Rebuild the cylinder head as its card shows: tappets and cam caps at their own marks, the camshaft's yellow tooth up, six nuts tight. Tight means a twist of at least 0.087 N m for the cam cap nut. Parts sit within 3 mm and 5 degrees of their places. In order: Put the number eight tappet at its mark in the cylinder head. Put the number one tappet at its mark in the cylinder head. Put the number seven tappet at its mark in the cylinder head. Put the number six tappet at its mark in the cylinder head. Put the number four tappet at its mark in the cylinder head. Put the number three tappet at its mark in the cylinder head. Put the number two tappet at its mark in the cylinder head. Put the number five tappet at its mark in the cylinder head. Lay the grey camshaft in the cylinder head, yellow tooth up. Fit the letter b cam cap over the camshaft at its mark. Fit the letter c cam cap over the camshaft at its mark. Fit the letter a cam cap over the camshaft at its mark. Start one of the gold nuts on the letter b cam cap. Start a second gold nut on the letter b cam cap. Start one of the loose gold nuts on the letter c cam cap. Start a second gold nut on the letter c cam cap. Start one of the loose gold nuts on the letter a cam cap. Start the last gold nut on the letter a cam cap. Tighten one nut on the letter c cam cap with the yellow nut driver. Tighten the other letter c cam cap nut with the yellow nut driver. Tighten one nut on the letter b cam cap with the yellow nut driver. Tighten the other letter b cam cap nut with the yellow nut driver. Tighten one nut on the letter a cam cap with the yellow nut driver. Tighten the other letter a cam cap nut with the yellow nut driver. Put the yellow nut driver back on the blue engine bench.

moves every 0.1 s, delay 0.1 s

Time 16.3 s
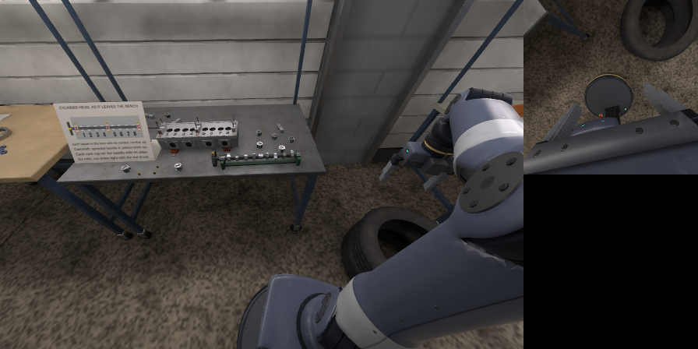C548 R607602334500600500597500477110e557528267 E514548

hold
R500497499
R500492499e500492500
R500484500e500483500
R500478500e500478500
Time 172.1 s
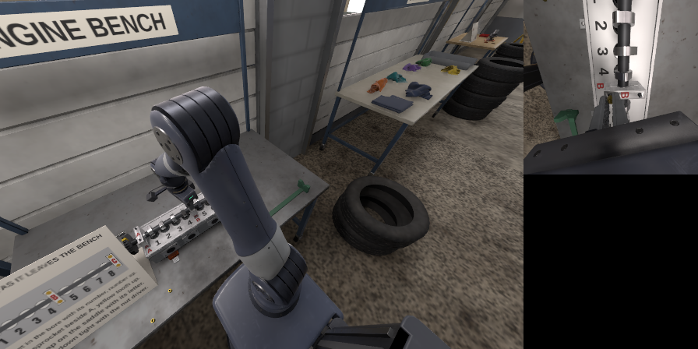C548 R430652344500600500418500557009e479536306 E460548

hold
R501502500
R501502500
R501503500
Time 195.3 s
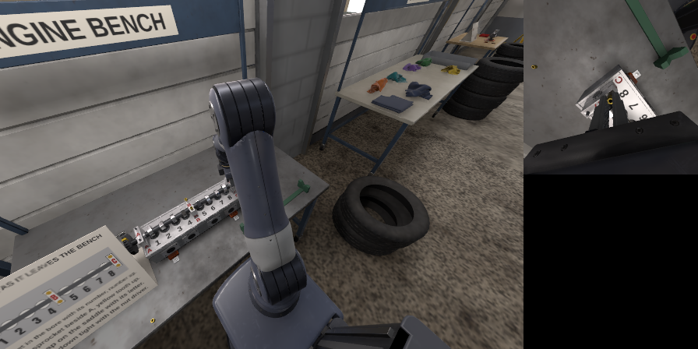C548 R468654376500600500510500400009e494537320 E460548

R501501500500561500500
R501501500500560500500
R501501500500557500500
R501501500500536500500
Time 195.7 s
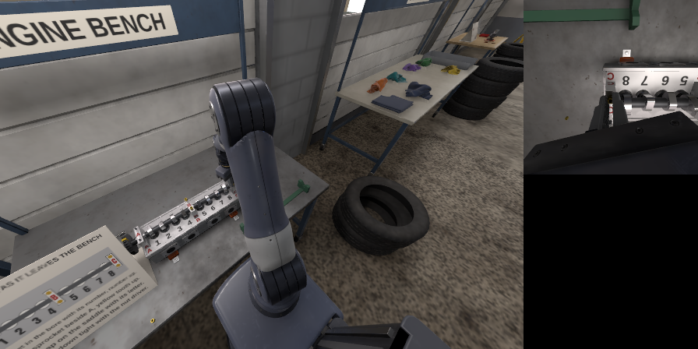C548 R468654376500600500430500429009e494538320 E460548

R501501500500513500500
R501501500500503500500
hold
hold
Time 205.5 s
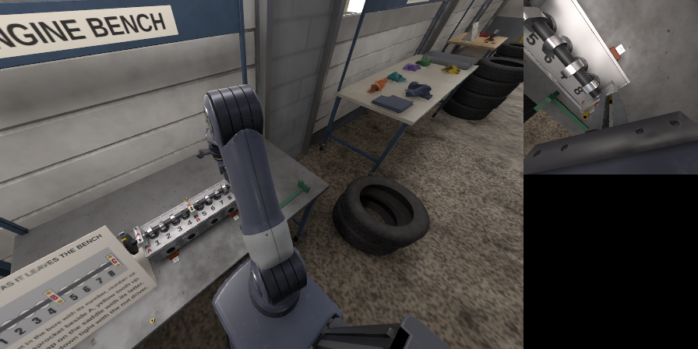C548 R459654386500600500483500598009e488543327 E460548

R500501500500562501500
R500501500500561500500
R500501500500561500500
R500501500500560501500
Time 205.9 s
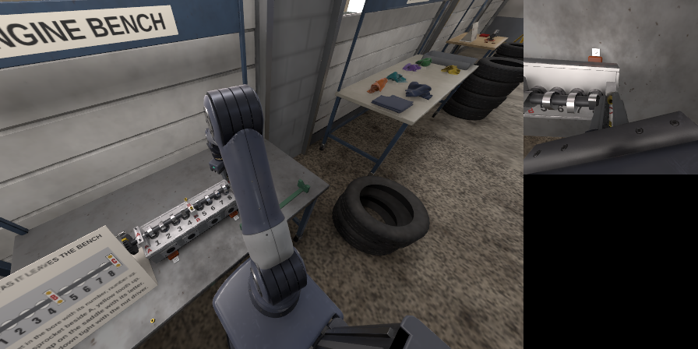C548 R459655386500600500558500582009e488543327 E460548

R500501500500561501500
R500501500500561500500
R500501500500561500500
R500501500500560500500
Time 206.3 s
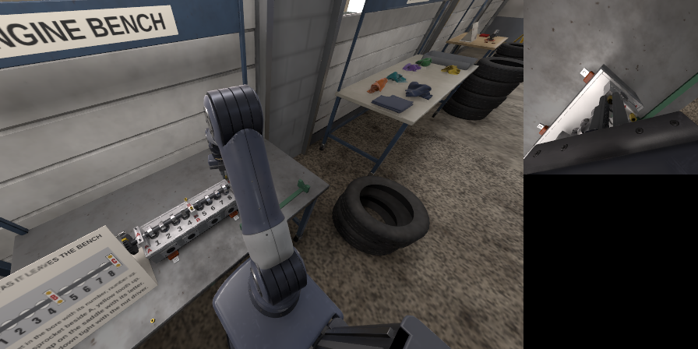C548 R459655386500600500600500495009e488543327 E460548

R500501500500561500500
R500501500500561500500
R500501500501561500500
R500501500501561500500
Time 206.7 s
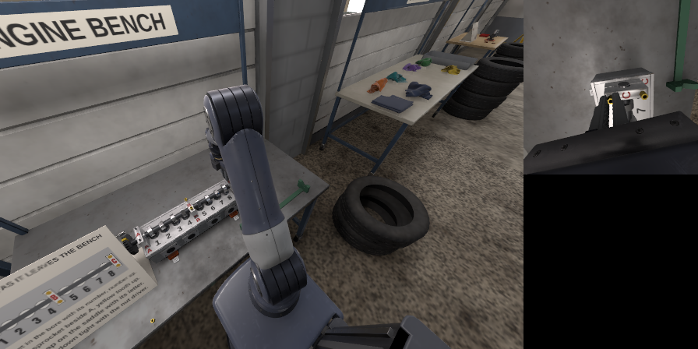C548 R459655386500600500558500418009e488543327 E460548

R500501500500560501500
R500501500500562501500
R500501500500560500500
R500501500500561500500
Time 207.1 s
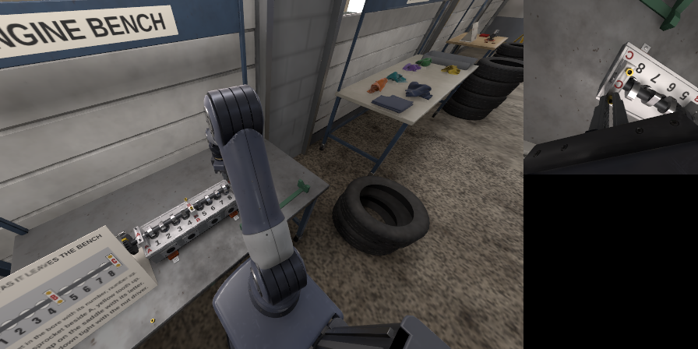C548 R459655386500600500473500404009e489543327 E460548

R500501500500556500500
R500501500500535500500
R500501500500514500500
hold
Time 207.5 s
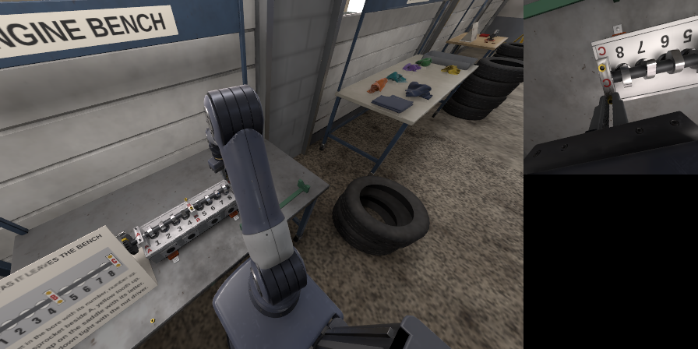C548 R459655386500600500427500432009e489543327 E460548

hold
R500500500
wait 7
R500500500500500500515
hold
hold
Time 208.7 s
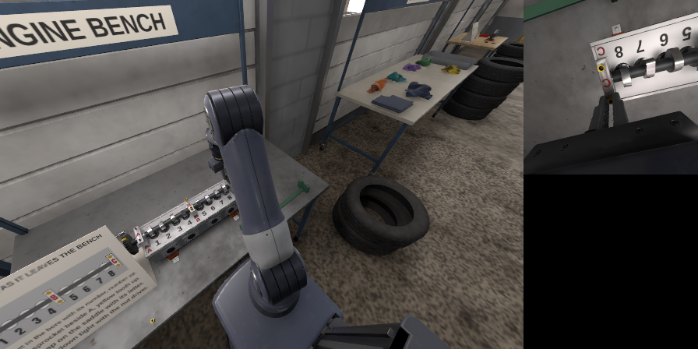C548 R459655386500600500427500432019e489543327 E460548

R501499499
hold
R500490498
R499476495501499500500
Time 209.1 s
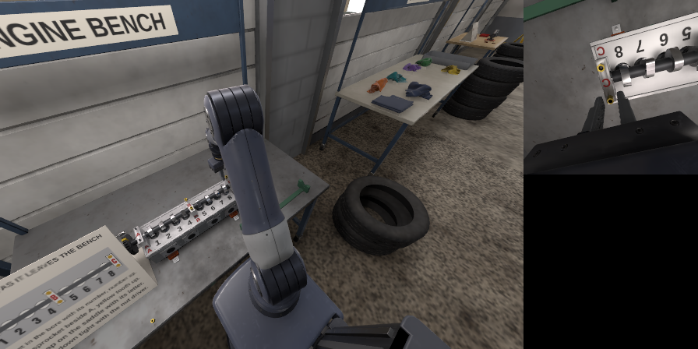C548 R459653386500600500427500432024e489542326 E460548

R495472483501494500500
R488479467500489500500
R483493456499486500500
R482505452500484500500
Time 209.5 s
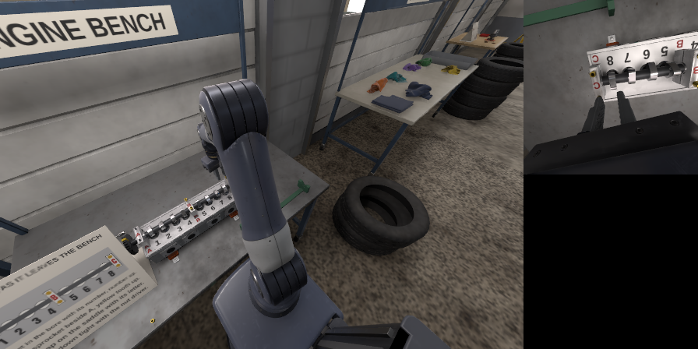C548 R454645374500600500437500422024e490536316 E460548

R482512452500483500500
R481514451499483500500
R482515452499484500500
R482515452500484500500
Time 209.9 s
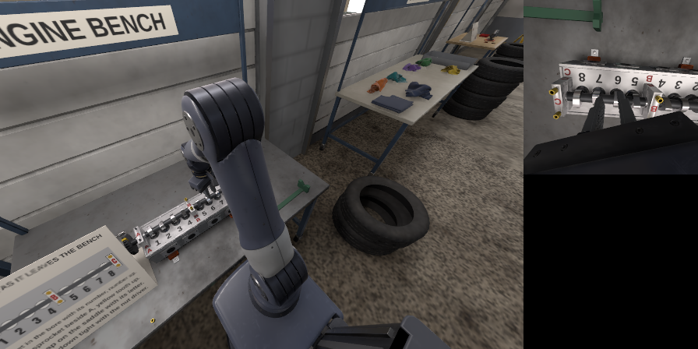C548 R446651353501600500458500409024e487534307 E460548

R482514452500484501500
R481514451499483501500
R482514452499484500500
R481514452499484500500
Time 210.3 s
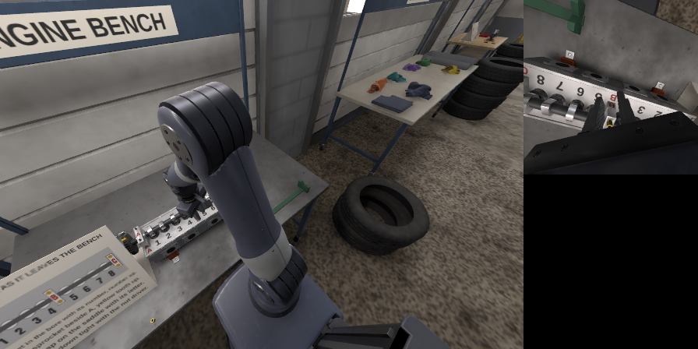C548 R438657332500600500482501402024e482533301 E460548

R481514452500484501500
R482514452500484501500
R482514452499484500500
R481514452499484500500
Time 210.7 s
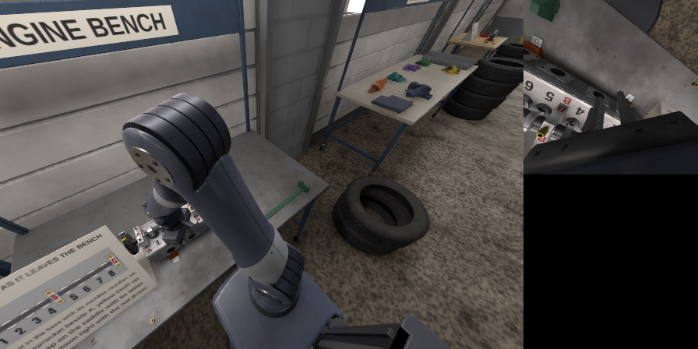C548 R431663314500600501503501400024e477534296 E460548

R481514452499484500500
R481514453499484501500
R481514453499484501500
R481514452499483500500
